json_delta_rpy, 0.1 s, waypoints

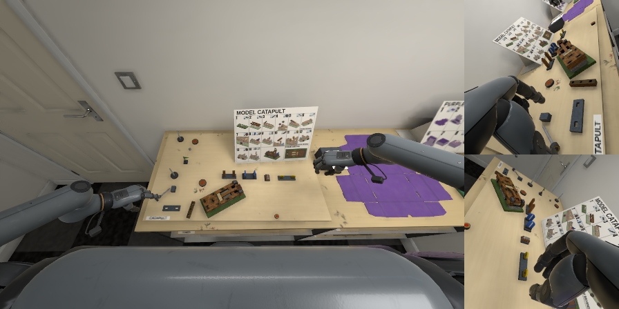R 432 -391 183, 1 0 -100, 42 91 0, 19, tips 17 29 124, 25 64 125, 6 65 125, -13 40 67. L 325 363 118, 12 -14 -98, -58 79 -18, 56, tips 17 3 124, 28 -96 127, 6 -44 75, -13 -40 67. Base. Head 0 56. Camera 121 0 776, 56 0 -83, 0 -100 0

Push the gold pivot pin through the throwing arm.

{"right": {"position": {"x": 0.0, "y": 0.1, "z": 0.2}, "rotation": {"roll": 0.2, "pitch": -0.1, "yaw": 0.4}, "grip": 0.19, "thumb": {"thumb_x": 0.2, "thumb_y": 0.8, "thumb_z": 0.0}, "index": {"index_x": -0.3, "index_y": -0.3, "index_z": 0.0}, "middle": {"middle_x": 0.0, "middle_y": 0.1, "middle_z": 0.4}, "ring": {"ring_x": -0.2, "ring_y": 0.0, "ring_z": -1.2}}, "left": {"position": {"x": 3.7, "y": -1.1, "z": -3.1}, "rotation": {"roll": 0.4, "pitch": -0.1, "yaw": -2.9}, "grip": 0.48, "thumb": {"thumb_x": 0.0, "thumb_y": -8.4, "thumb_z": -4.1}, "index": {"index_x": -0.6, "index_y": 5.5, "index_z": -1.0}, "middle": {"middle_x": 0.0, "middle_y": -0.2, "middle_z": 0.8}, "ring": {"ring_x": -0.2, "ring_y": -0.8, "ring_z": -0.4}}, "base": {"forward": 0.3, "left": 0.0, "turn_left": 0.0}, "head": {"pan": 0.3, "tilt": -0.4}}
